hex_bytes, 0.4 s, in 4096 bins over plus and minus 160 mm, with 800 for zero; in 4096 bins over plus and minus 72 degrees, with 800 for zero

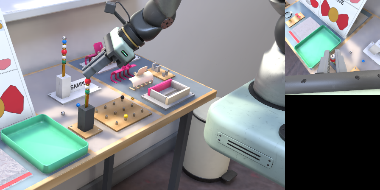R -81 472 967, -70 70 -11, -16 0 99, 11. Camera 647, 5 48 88, 99 -11 0

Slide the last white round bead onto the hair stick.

800800800800800800CCD
